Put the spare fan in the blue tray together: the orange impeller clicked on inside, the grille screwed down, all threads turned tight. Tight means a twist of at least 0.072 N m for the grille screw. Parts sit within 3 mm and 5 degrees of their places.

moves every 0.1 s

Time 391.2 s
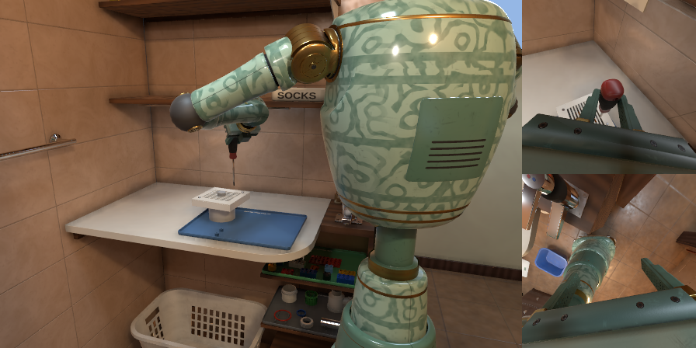C515 R617583534500600500592500539110e689525541 L476560576461558572589501547033e457523475

L522507508
L511511504
L505508501
L501503500
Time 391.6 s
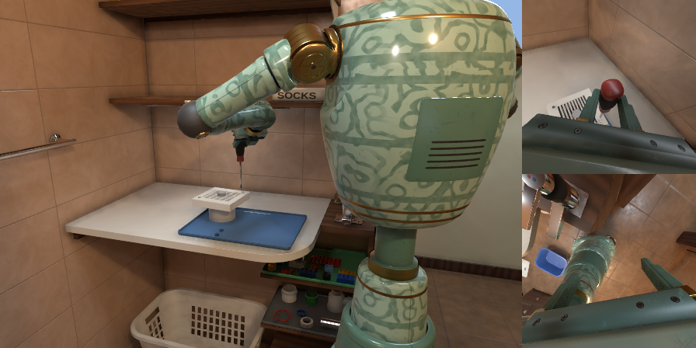C515 R617583534500600500592500539110e689525541 L480564578462558572589501545033e460528478

hold
hold
L500499499
L501501498
L503503497
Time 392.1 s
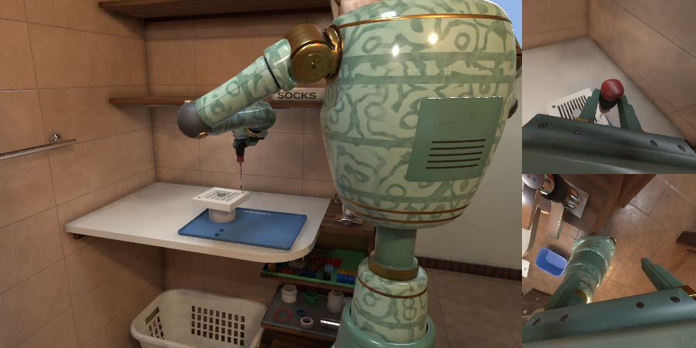C515 R617583534500600500592500539110e689525541 L480564577462558572589501545033e460528478

L504503497
L503503497
L503504498
L502505499501501501500
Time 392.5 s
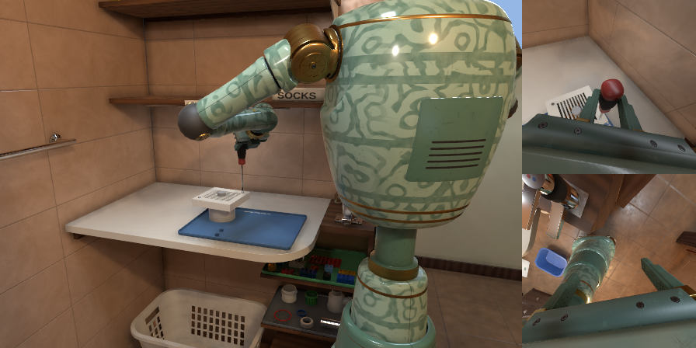C515 R617583534500600500592500539110e689525541 L482566576462558573589501545033e461529478

L500505499
L500505499500500500500
L500499500500500500500
hold
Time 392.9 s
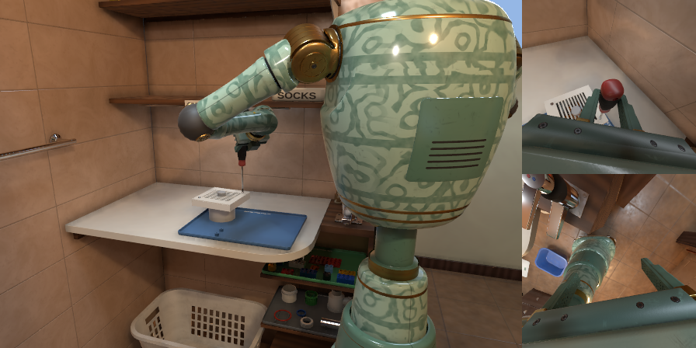C515 R617583534500600500592500539110e689525541 L482567576463557573589501545033e461530477

hold
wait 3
L500500499
L500501499500501500500
L500500499500506500500
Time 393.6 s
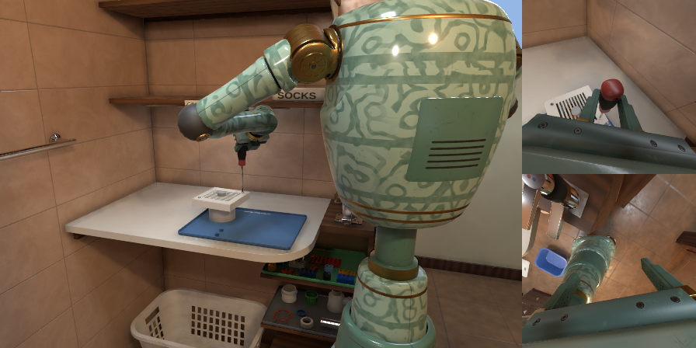C515 R617583534500600500592500539110e689525541 L482567576463557573590501544033e460529477

L500500500500512500500
L500499500500515500500
L500499500500516500500
L501499500500516501500
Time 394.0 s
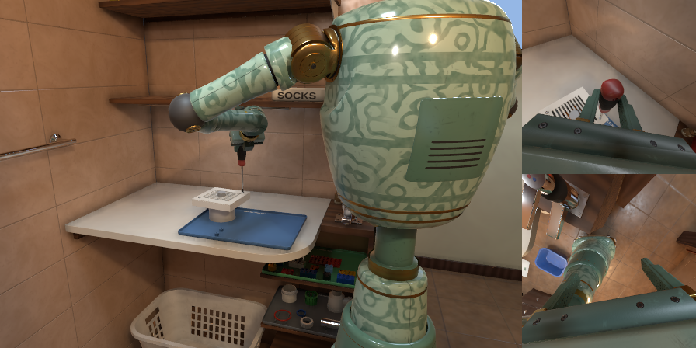C515 R617583534500600500592500539110e689525541 L482567576479557579597500525033e456522473

L501499500500516501500
L501499500500517501500
L500499499500517501500
L500500499500516501500
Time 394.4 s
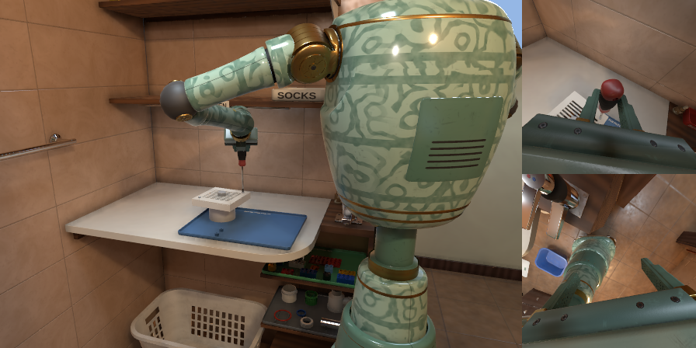C515 R617583534500600500592500539110e689525541 L482567576499558582600501501033e453515469

L500499499500514501500
L500498500500506501500
L500497500501499501500
L500492500501497501500
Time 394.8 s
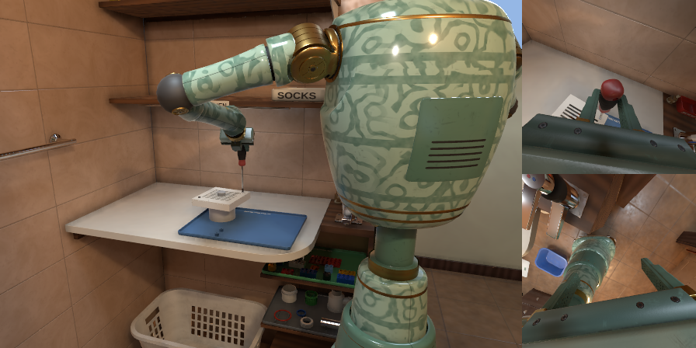C515 R617583534500600500592500539110e689525541 L482567576507557582600501491033e452512468

L500488500
L500486502
L501487504
L501491503
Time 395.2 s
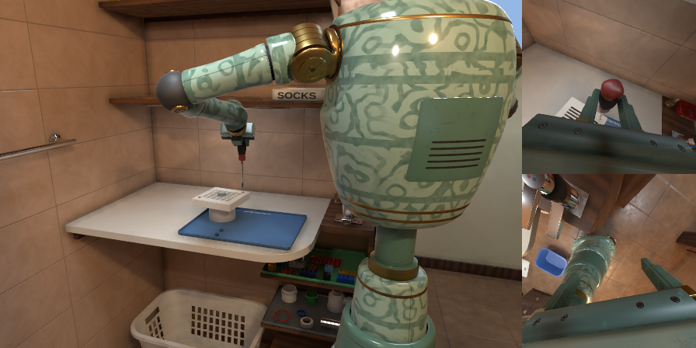C515 R617583534500600500592500539110e689525541 L482562577506557582600501492033e451510468

hold
hold
hold
L499491488497498495500
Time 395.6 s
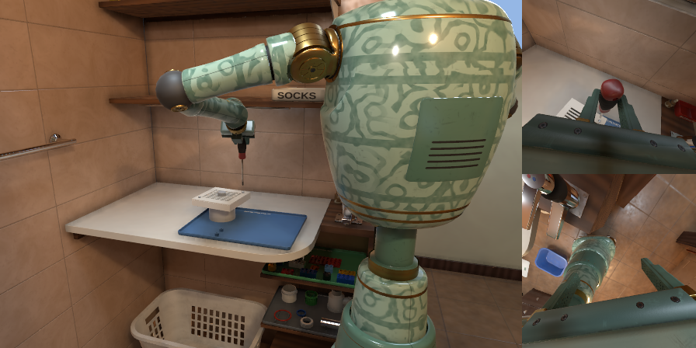C515 R617583534500600500592500539110e689525541 L482561577506558582600500493033e451510469

L498485474492497490500
L498490457487494484500
L498500443483492479500
L498505437480490477500
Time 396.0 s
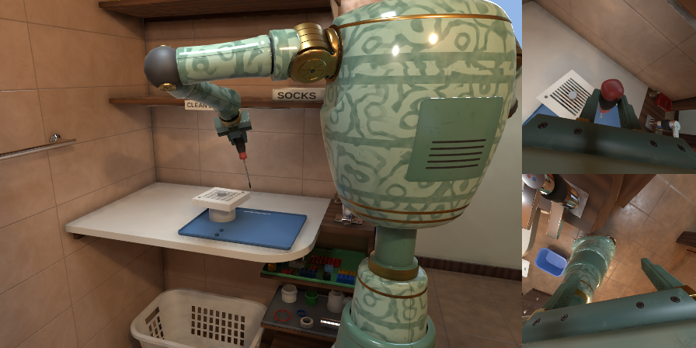C515 R617583534500600500592500539110e689525541 L481558558514570570597475505033e449498458

L498508436478489477500
L498513440477487478500
L499521446476486478500
L500534459474486479500
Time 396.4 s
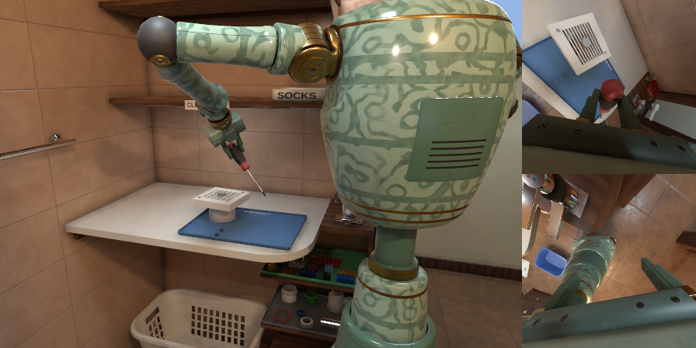C515 R617583534500600500592500539110e689525541 L480565534528583548581453536033e450485446

L501546472473485480500
L501554484474485482500
L501558491474485484500
L502559495474485487500
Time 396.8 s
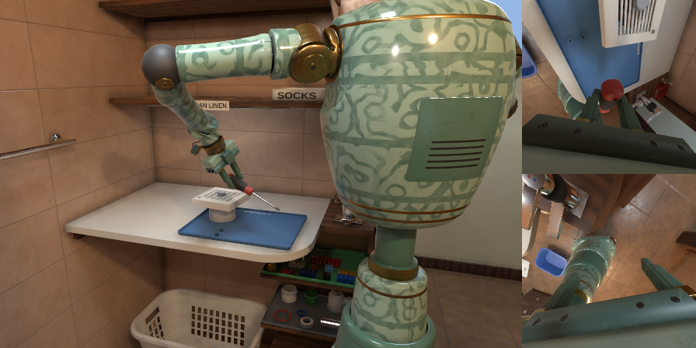C515 R617583534500600500592500539110e689525541 L481588527543588522556455570033e449497454

L503560496474486488500
L502558496475487490500
L502555496478488492500e514541535
L501549497484491495500e516535530
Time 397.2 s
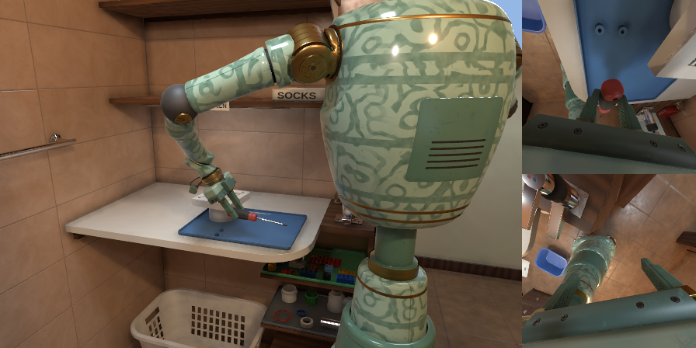C515 R617583534500600500592500539110e689525541 L482613526554584501536476590033e453518469

L500541499491495498500
L500532498495498500500
L499523499
L499511500
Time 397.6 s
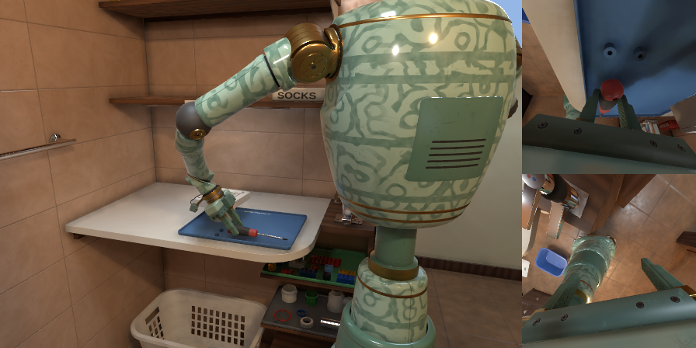C515 R617583534500600500592500539110e689524541 L482626525554584497533482593033e460528476

hold
L500500500
hold
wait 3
L500498500
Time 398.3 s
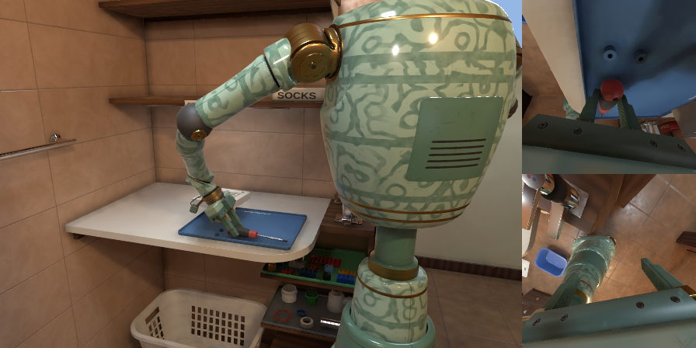C515 R617583534500600500592500539110e689524541 L482626525554584497533482593033e460529476

hold
hold
hold
L500501500
L500503500
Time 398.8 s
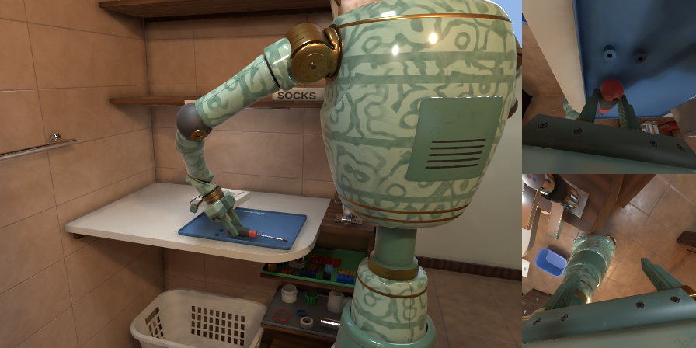C515 R617583534500600500592500539110e689524541 L482626526554584497533482593033e460529476

L501505500500499499500
L500505500
L500499500500500500500
hold
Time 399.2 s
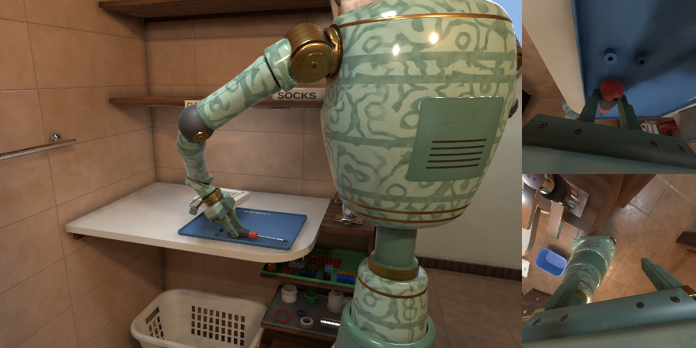C515 R617583534500600500592500539110e689525541 L482627525555584497532482593033e461530477

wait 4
L500500500500500500513
hold
hold
hold
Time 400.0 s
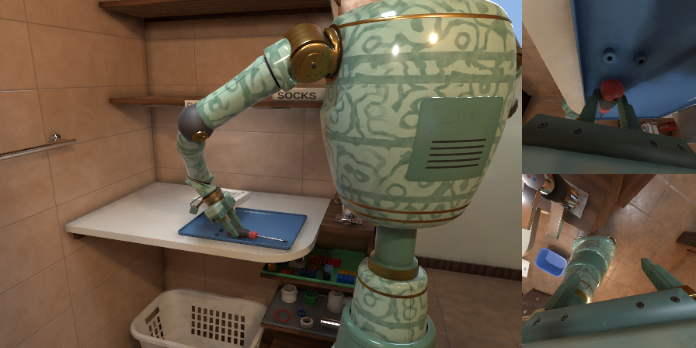C515 R617583534500600500592500539110e689524541 L482627526554584497533482593033e461530477

hold
hold
hold
hold
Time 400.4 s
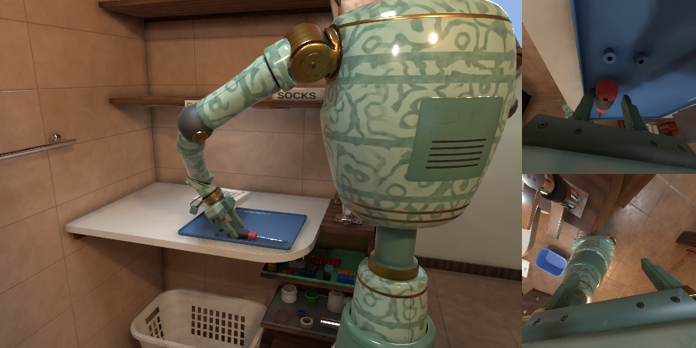C515 R617583534500600500592500539110e689524541 L482627526554584497533482593046e461530477

hold
hold
L492487500
L484473500
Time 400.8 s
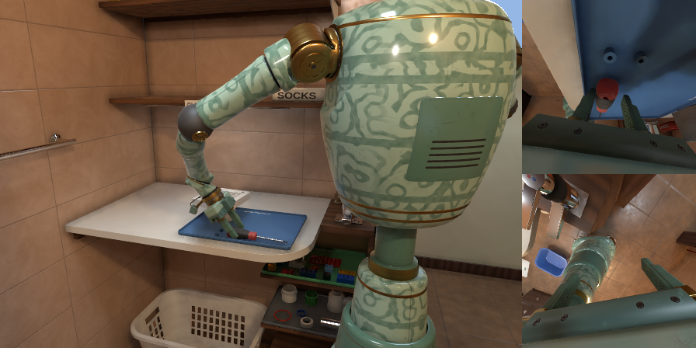C515 R617583534500600500592500539110e689525541 L481625526555584497533482593046e460529476

L481462500
L484457500
L490458500
L495464500
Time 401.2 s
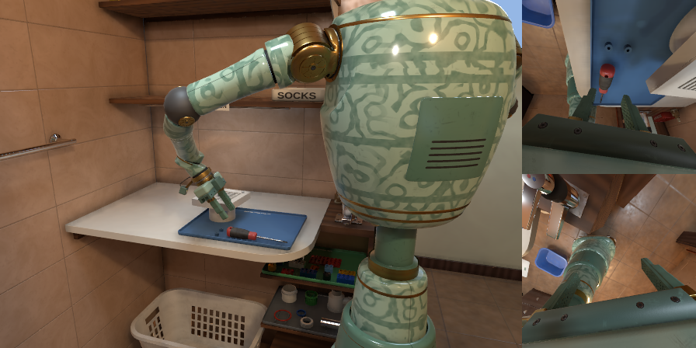C515 R617583534500600500592500539110e689524541 L474608526554584497532482593046e454518471

L499472500
L500480499
L501489500
hold
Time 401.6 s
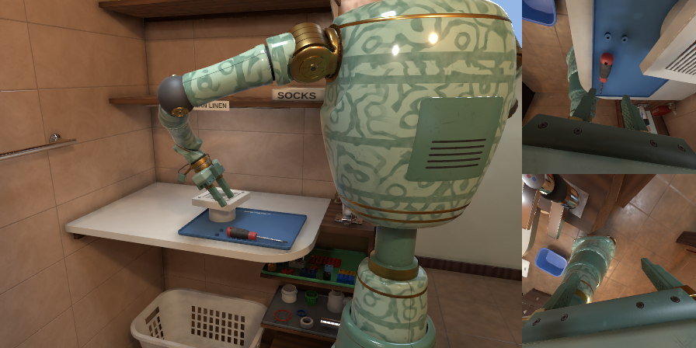C515 R617583534500600500592500539110e689524541 L474599526554584497532482593046e452513468

hold
hold
hold
hold
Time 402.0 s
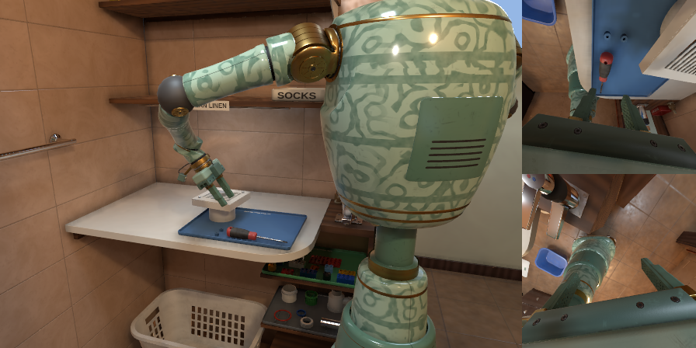C515 R617583534500600500592500539110e689524541 L474599526555584497532482593046e452513468

hold
hold
hold
hold
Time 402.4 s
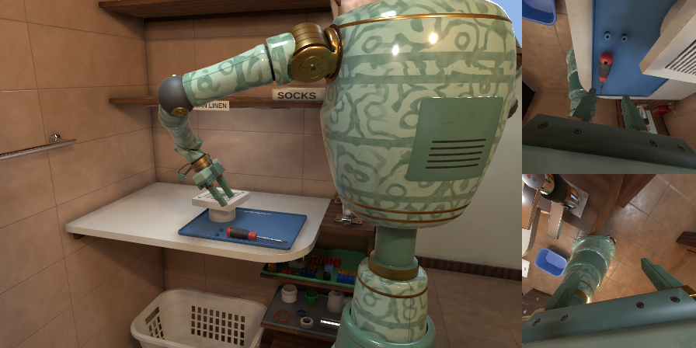C515 R617583534500600500592500539110e689524541 L474599526555584497532482593046e452513468

done
